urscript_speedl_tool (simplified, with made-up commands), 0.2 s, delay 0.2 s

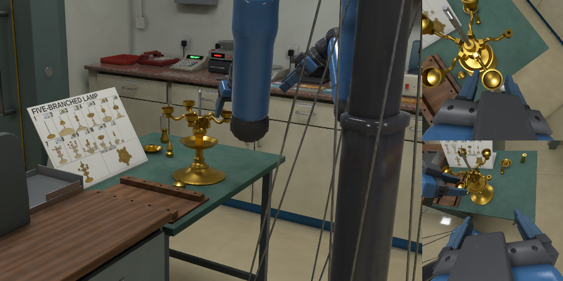R 256 349 1859, -69 71 14, 20 0 98, 94. L 62 429 1774, -20 84 51, 96 6 26, 58. Base. Camera 673, 1 28 96, 100 -2 0

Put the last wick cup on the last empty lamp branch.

right: speedl(in_tool([0.003, -0.025, 0.036, 0.00, -0.04, 0.09]), a=5)
right: rq_move(99)
left: speedl(in_tool([0.000, -0.002, -0.086, 0.00, 0.00, 0.00]), a=5)
left: rq_move(98)
set_base([0.000, 0.000, 0.00])
